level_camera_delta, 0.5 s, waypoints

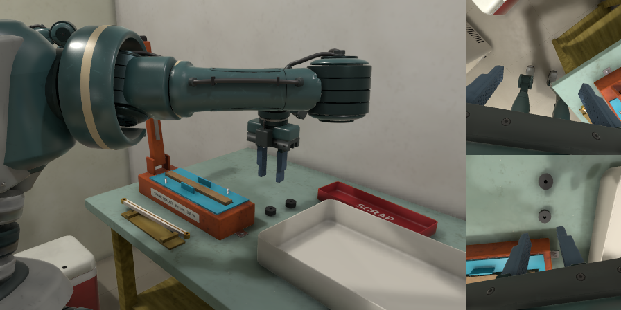R 89 356 847, 0 100 0, 77 0 -64, 38. L -423 270 1050, 0 100 0, 99 0 -12, 110. Base. Camera 462, 0 34 94, 100 0 0

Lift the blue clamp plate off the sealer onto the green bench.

R466466505500539500530 L500500500 B500500500
